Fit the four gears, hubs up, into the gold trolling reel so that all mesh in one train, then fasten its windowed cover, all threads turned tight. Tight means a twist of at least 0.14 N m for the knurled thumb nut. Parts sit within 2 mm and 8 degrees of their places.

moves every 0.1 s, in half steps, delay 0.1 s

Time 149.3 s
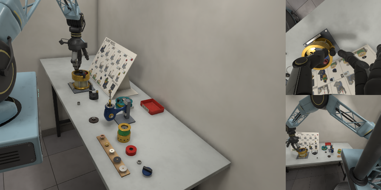C527 R409615556500600500495500600026t500474676i530621660m500523678r470623659e413484458

R498498500500404500500
R500500498500404502500r500505496
R500500498500404502500r500505496
R500500498500404500500r500503497
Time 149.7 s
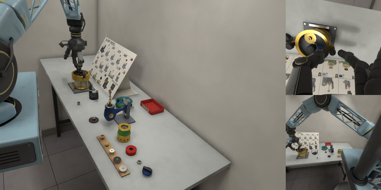C527 R409615556500600500431500573026t500474676i530625657m500523678r470622660e421484458

R500500500500404500500
R500500498500402500500
R500500498500404500500r500503497
R500498498500404500500
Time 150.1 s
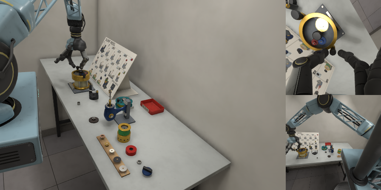C527 R409615556500600500400500510026t500474676i530625657m500523678r470622660e429486459

R498498498500406502500r500504496
R500500498500408502500
R502502498500408500500
R500500500502408500500r500503497
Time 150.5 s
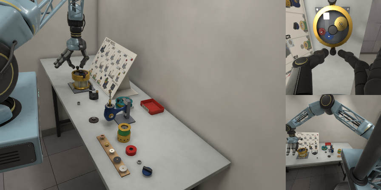C527 R409615555500600500417500444026t500474676i530625657m500523678r470622660e437489459

R500498500502408500500
R500498498500408500500r500503497
R500500498500416500500
R500500500500448500500
